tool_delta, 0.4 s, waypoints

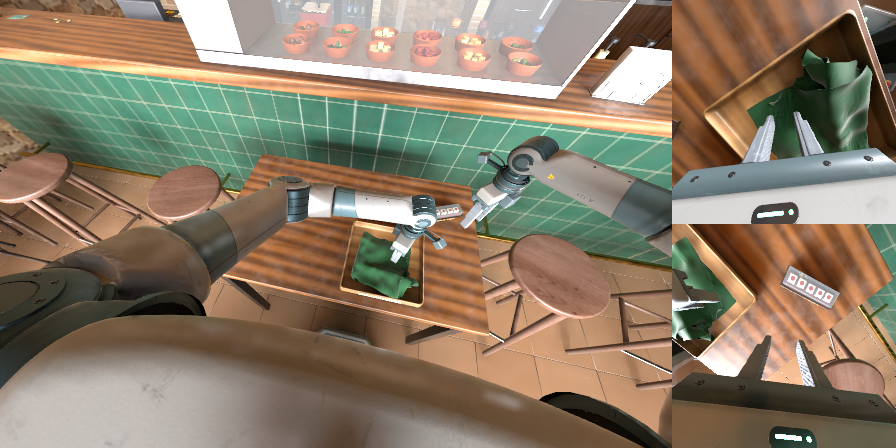R 434 601 392, 0 100 0, 89 0 45, 47. L 218 734 333, -1 100 -1, -60 -1 -80, 36. Base. Camera 1543, 0 85 53, 100 0 0

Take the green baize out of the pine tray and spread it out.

R500500500 L500500513501499500493 B500500500
